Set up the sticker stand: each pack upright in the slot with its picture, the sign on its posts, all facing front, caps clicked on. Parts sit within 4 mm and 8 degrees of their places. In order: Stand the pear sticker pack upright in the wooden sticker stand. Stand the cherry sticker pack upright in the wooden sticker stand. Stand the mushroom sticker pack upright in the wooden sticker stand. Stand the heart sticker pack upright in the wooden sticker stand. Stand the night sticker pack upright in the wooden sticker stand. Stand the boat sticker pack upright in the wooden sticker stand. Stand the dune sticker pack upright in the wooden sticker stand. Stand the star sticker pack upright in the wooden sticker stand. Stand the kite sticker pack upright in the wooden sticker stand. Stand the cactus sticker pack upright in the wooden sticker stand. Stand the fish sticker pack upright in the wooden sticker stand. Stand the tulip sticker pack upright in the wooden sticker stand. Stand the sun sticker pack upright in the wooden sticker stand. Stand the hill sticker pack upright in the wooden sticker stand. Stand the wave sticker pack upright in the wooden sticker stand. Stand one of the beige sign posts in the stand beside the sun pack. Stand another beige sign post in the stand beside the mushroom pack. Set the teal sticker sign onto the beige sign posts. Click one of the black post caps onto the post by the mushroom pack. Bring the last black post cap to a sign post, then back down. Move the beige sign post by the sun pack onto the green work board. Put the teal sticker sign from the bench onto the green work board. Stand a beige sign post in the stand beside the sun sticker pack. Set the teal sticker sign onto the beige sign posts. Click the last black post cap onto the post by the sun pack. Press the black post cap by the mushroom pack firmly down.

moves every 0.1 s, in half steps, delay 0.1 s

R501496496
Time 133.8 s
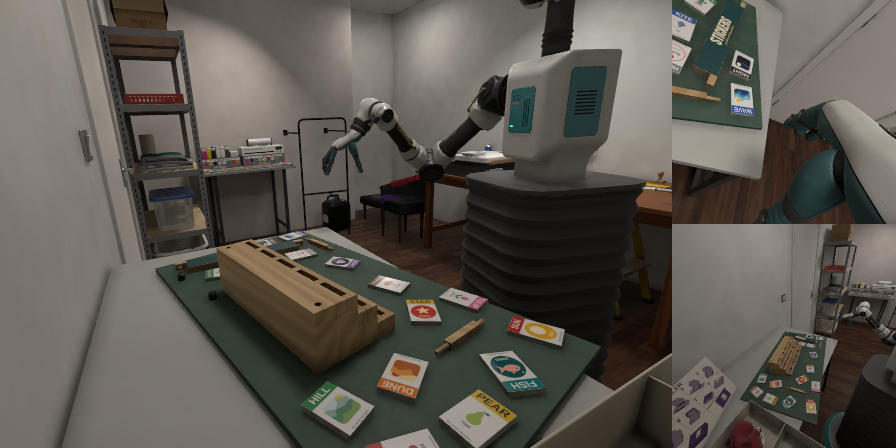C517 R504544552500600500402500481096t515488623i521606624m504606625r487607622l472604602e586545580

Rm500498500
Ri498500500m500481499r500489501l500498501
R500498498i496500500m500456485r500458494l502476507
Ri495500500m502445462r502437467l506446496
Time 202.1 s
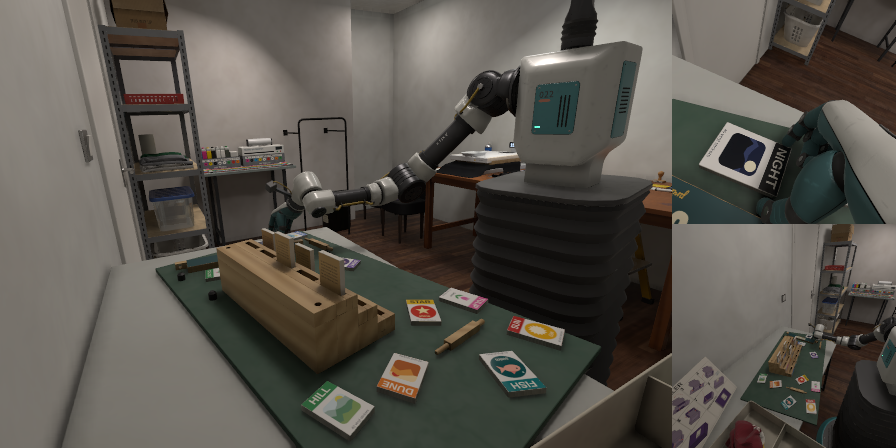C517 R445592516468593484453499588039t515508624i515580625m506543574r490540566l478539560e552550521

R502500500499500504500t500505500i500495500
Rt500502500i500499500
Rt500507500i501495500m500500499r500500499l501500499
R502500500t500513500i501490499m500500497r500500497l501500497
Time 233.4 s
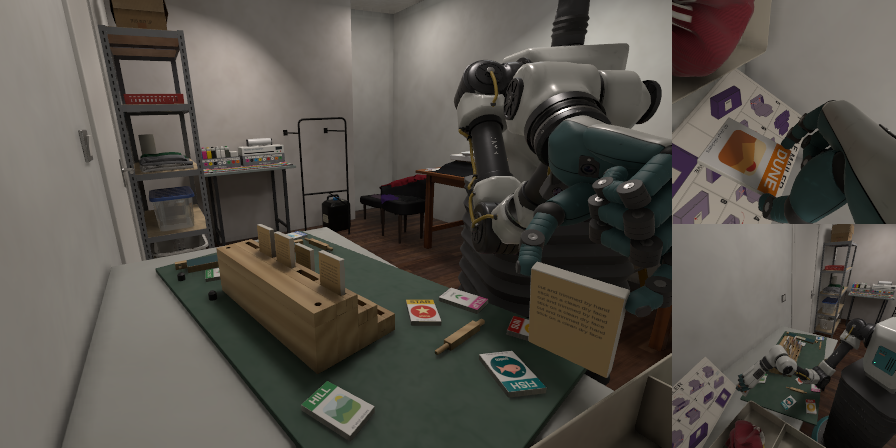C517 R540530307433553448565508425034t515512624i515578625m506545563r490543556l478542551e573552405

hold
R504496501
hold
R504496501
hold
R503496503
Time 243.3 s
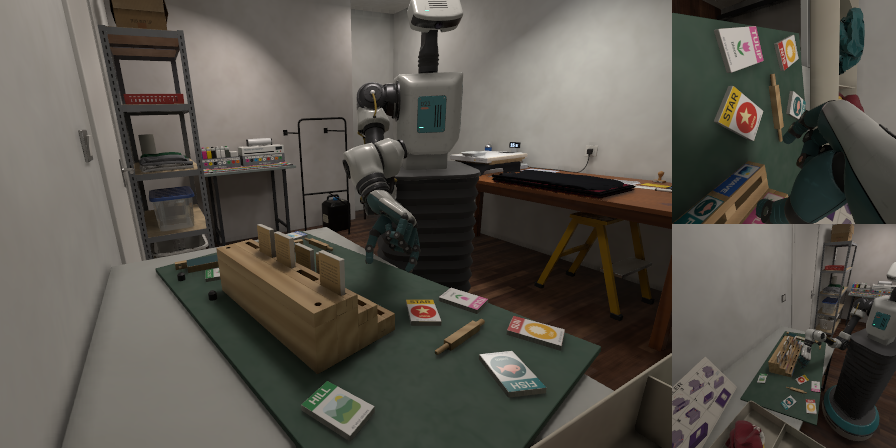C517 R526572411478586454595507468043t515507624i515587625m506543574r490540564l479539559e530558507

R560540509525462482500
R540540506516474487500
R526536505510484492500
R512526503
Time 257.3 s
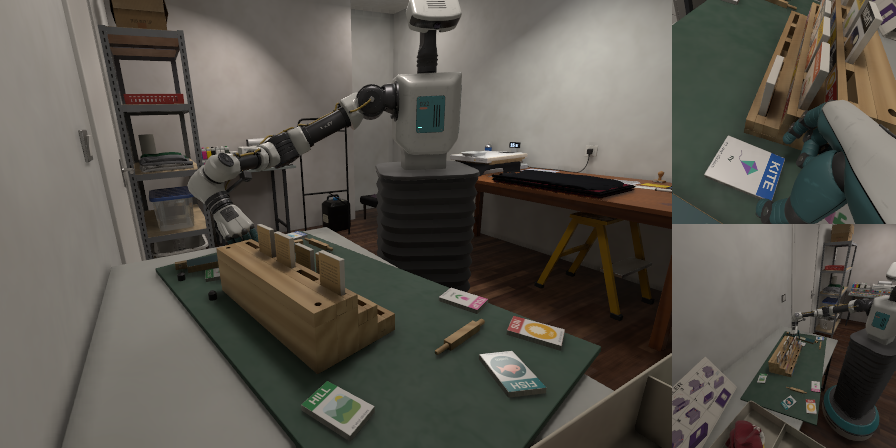C517 R443583468530594518554499416043t515507624i515587625m506543574r490540566l478539559e454524545

hold
hold
R502504500
R502512500
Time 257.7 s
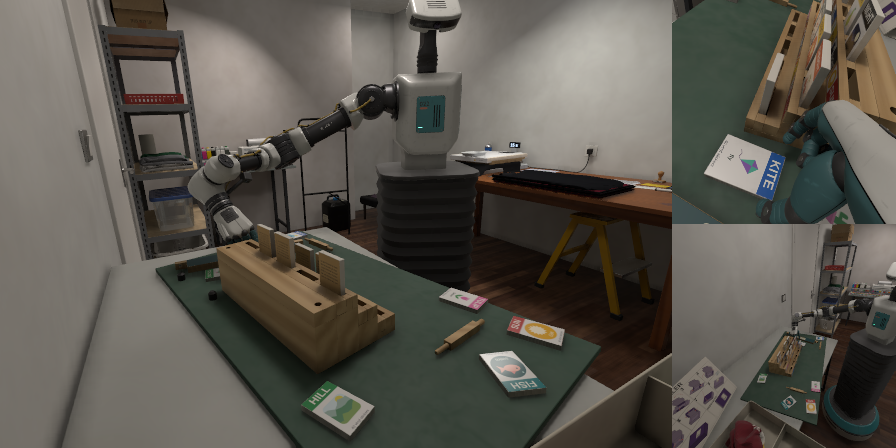C517 R443584468529594518553499416043t515507624i515587625m506543574r490540566l478539559e455525545

R504522501500498500500
R504526501
R504528501
R502524500
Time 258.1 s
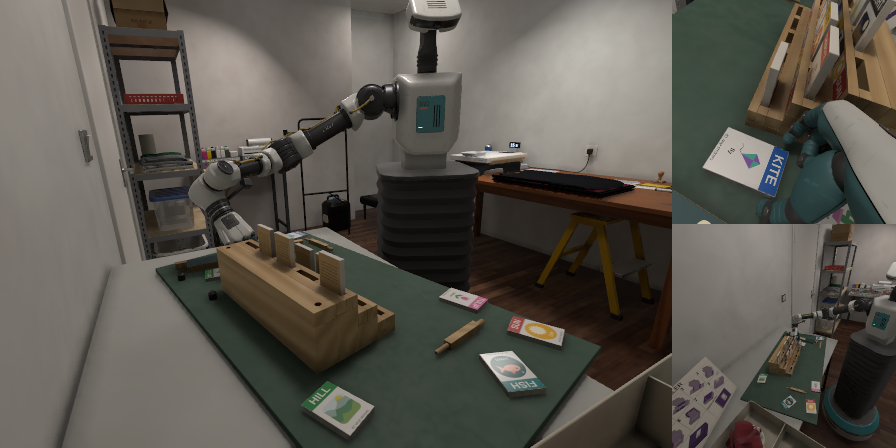C517 R443589468530594518554499416043t515507624i515587625m506543574r490540566l478539559e457529543

R502514500
R501508502
hold
hold
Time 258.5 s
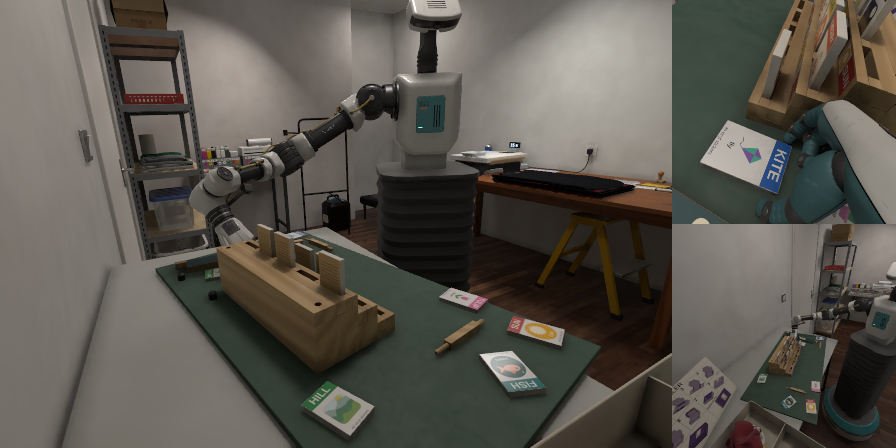C517 R443592468529594518554499416043t516507624i515587625m506543574r490540566l478539559e458530541

hold
Rt499505500i500490500
R504498501500500498500
R504498501501500496500t499505500i500495500
Rt499505500i500497500
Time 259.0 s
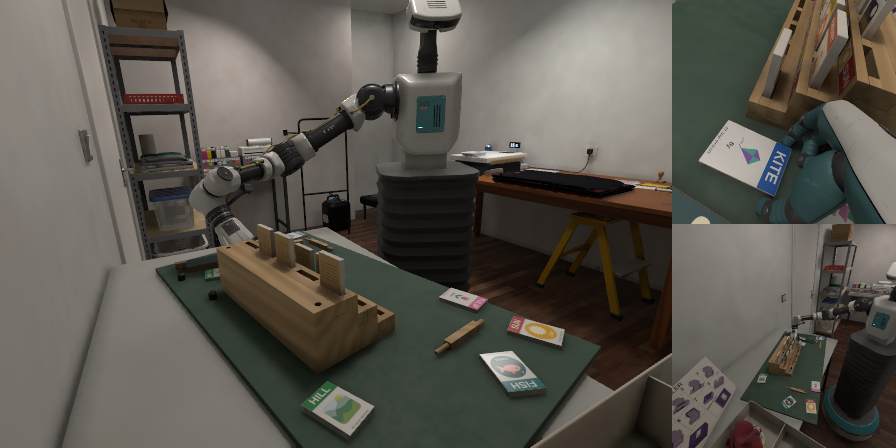C517 R443592468530594518554499416038t516508624i515579625m506543574r490540566l478539559e458530541

R504498501501500496500i500498500
R504498499t499501500i500499500
Rt500507500i501494499m500500499r500500499
Rt500513499i501489498m500500497r500500497l501500498
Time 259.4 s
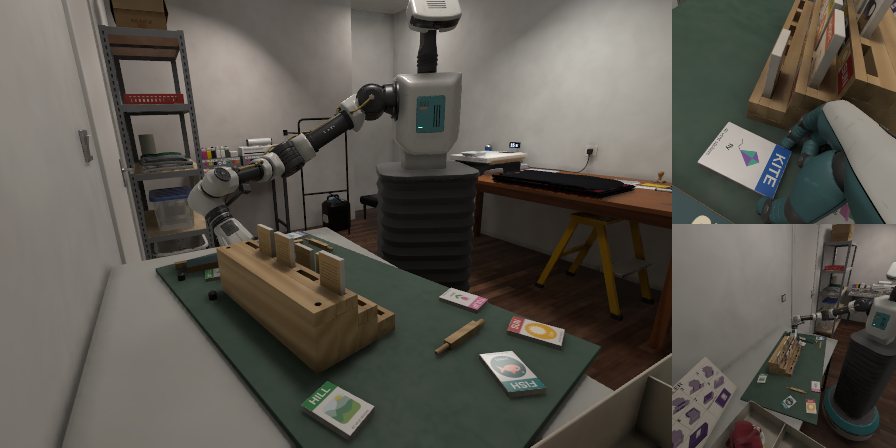C517 R443592468531593519554499416038t516508624i515578626m506543574r490540566l478539559e459531539

Rt500517499i501486498
R504498501i501488498m500500497r500500497l501501497
Rt500518498i501487498m500500497r500500497
R504496501m500500497l501500497
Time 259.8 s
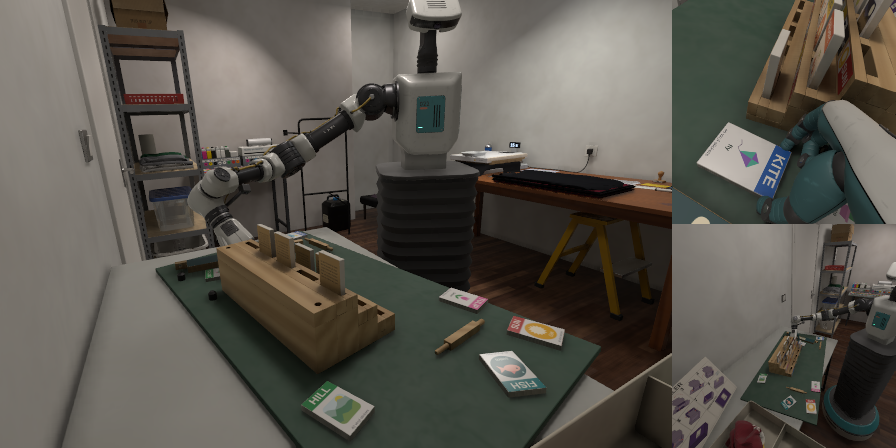C517 R443592468531593519554499416035t516509624i515575625m506543571r490540563l479539557e459531539

R504490501m500500497r500500497l500500498
R502474500t500517499i502486498m500500497l500500498
R496454501498500500500m500500497r500500497l500500498
R490432499496500499500
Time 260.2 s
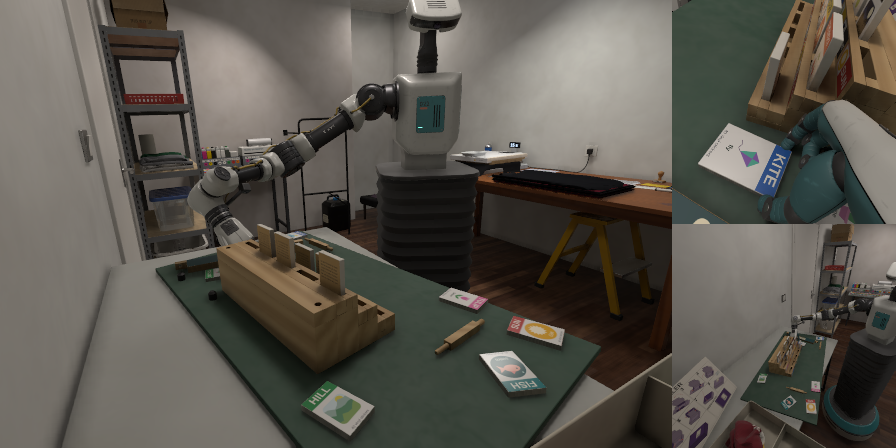C517 R443589467532593519554499416034t515511624i515576625m506543567r491540559l479540554e457529541

R482410497492500498500m500500497r499501498l500501498
R482388491488500497500
R488374481486500498500
R517382459485498500500t502516498i501484497m500501499r500501499l500501499
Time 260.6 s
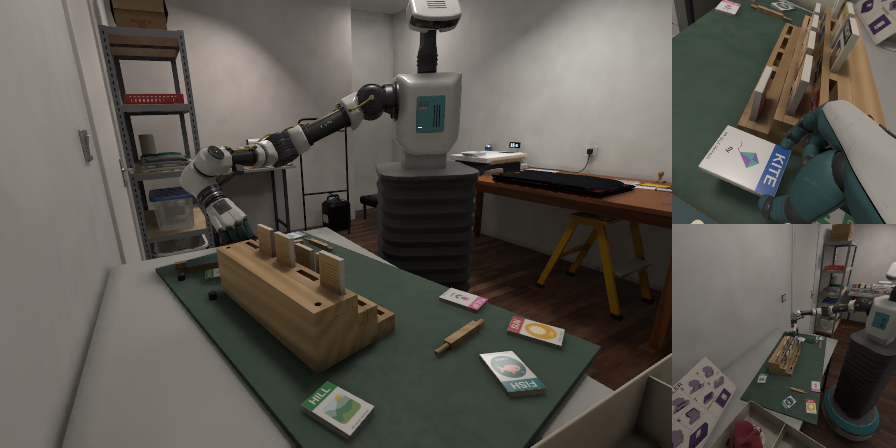C517 R439572466533593514554493416034t515511624i515577625m506543564r490541557l479541552e452518543

R552404433487496503500
R583436412488496507500
R596460399490498514500i501485498m500501500r500502499
R597472397488500522500
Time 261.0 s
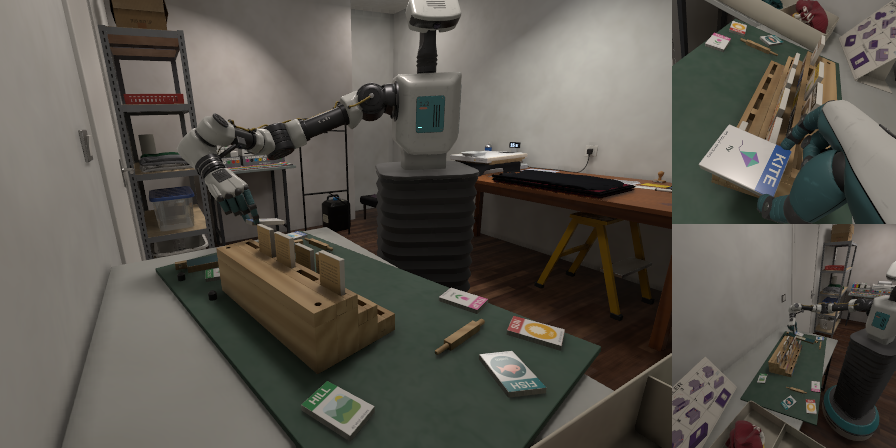C517 R449556452529595507557488419035t516511624i515577625m506544563r490542556l478541551e454520537

R593470396486500529500
R578466406484500537500
R558460418482500545500i503484497
R546462427481498551500
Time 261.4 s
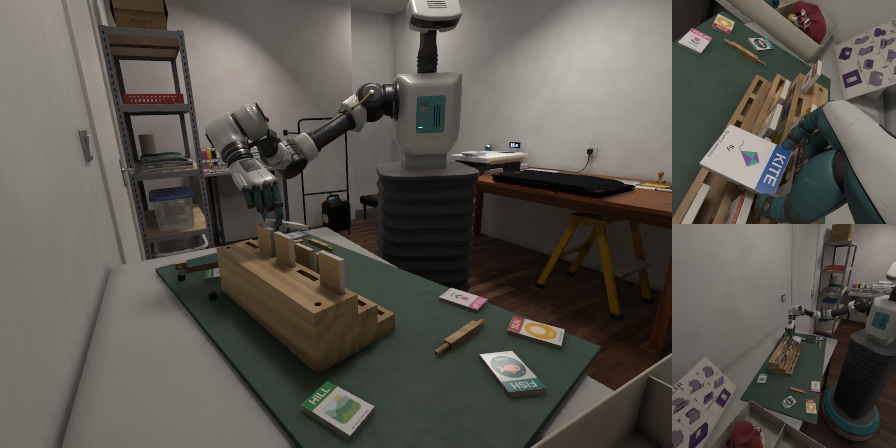C517 R464550433510600498559493419035t516511624i514577625m506545563r490543556l478541551e467533521

R541466430477494556500
R549470422470490552500
R562468411462490544500
R569470402457492540500
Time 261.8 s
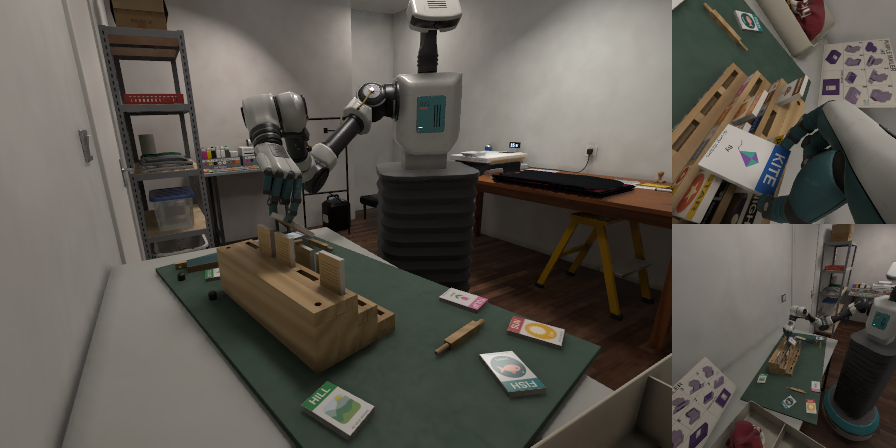C517 R472544417477595480563500423035t516511624i515577625m506545563r490543556l478541551e486541506

R562476404456496542500
R544490418465498547500
R521508441477500548500
R505522464489500543500
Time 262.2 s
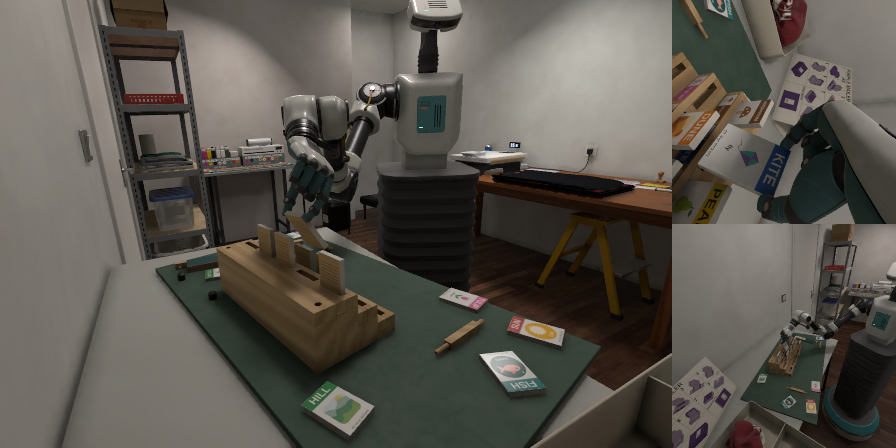C517 R482540397451575456566500425035t516511624i515577625m506545563r490543556l478541551e507546497

R498530483494500530500
R497528495498500516500
R500522500
R501510502499500504500
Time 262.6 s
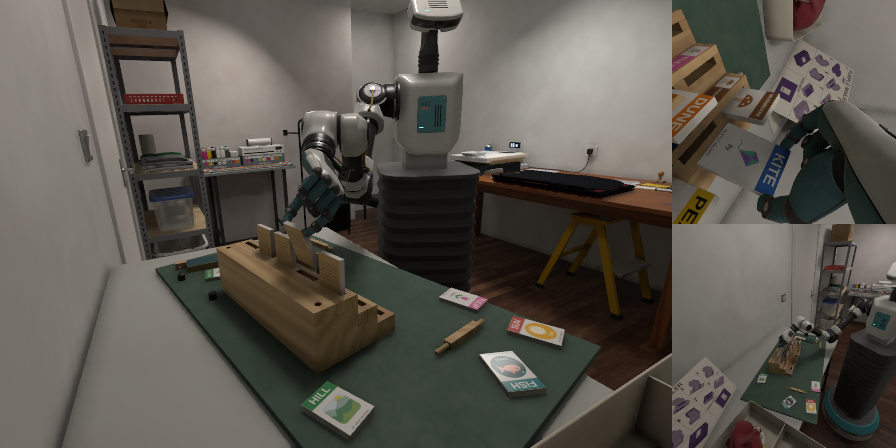C517 R481545395441567455566507425035t516511624i515577625m506545563r490543556l478541551e512549498

hold
hold
hold
R502496499506498500500
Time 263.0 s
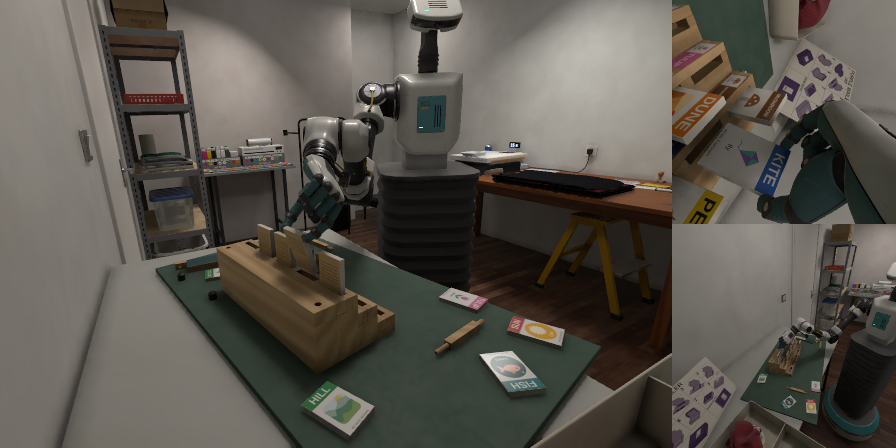C517 R481546395440566454566508425035t516511624i515577625m506545563r490543556l478541551e512549499

R503498495512496501500
R503502495512496503500
R502508499
R501508502
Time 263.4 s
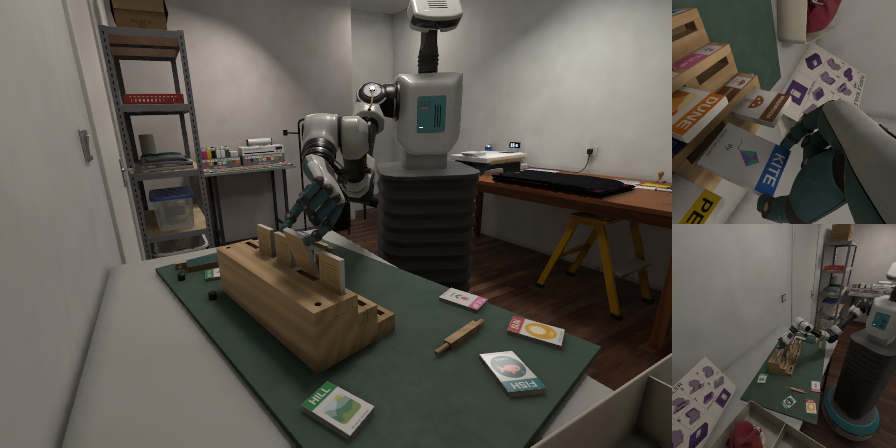C517 R481548394440568457567513427035t516511624i515577625m506545563r490543556l478541551e512547496

R500506502
R498502500
R497500495
R500500494
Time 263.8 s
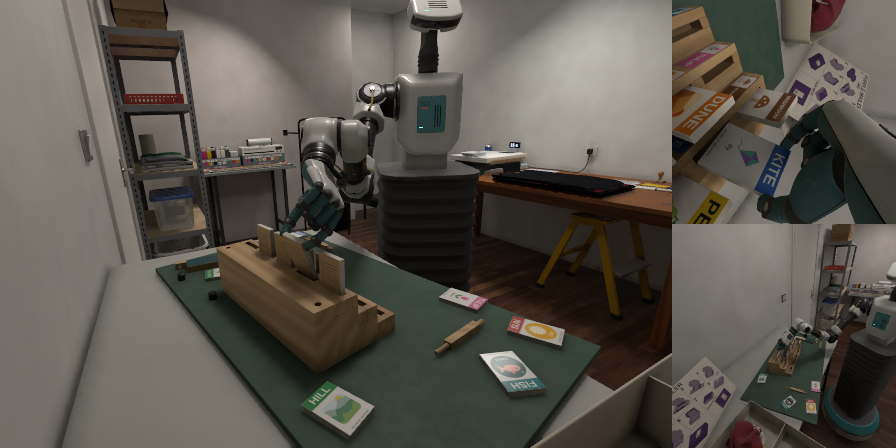C517 R480549393440568457567513427035t516511624i515577625m506545563r490543556l478541551e512547496

R503500497
R504500501496500499500
R503500505495502497500
R498502510489504493500
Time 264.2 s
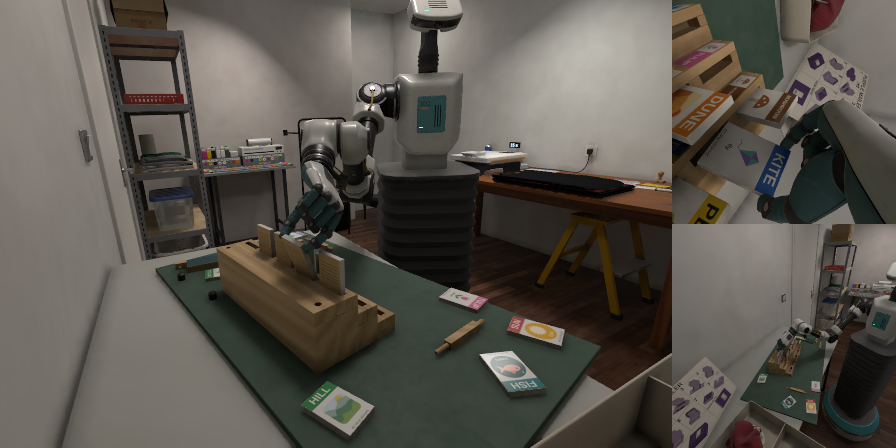C517 R480550393441568457567511427035t516511624i516576625m506545563r490543556l478541551e512547497

R497502514488506491500
R508502518
R521500522499504498500
R529504522
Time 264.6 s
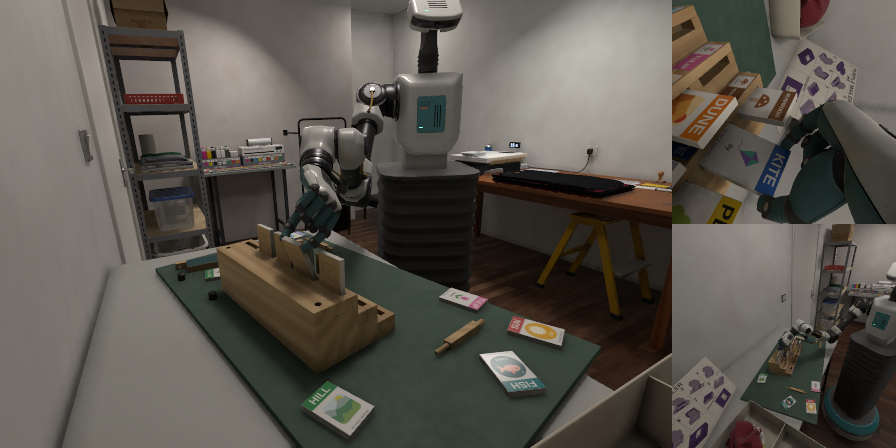C517 R481551395442568455565505424035t516511624i515576625m506545563r490543556l478541551e512551501

R526508519
R517512515
R510512509
R507510506
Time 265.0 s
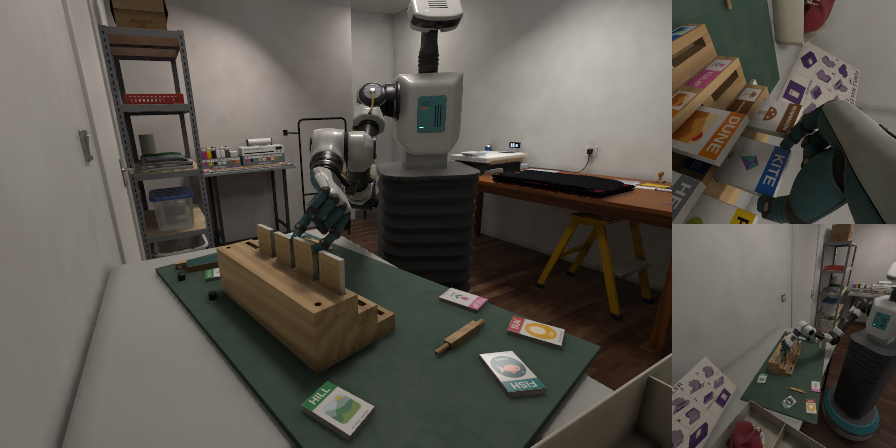C517 R484554398442568456564505424035t516511624i515576625m506545563r490543556l478541551e514554503

R503500503500502500500
hold
hold
R504496501
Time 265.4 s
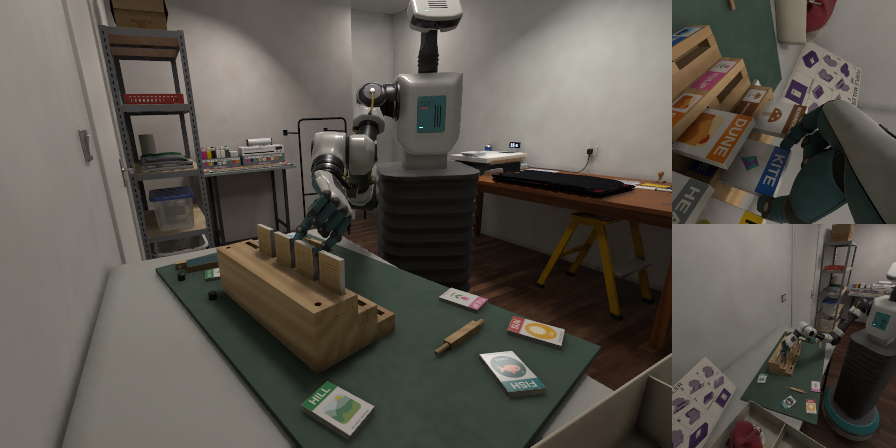C517 R485554398442568456564505423035t516511624i515576625m506545563r490543556l478541551e515554504

Rt500508500i500492499
Rt501500500i500500501
R505490503t500498500i500502500
R508484508t500496500i500504500
R509472515502500499500t499494500i500509499m500499503r500499502l500499501
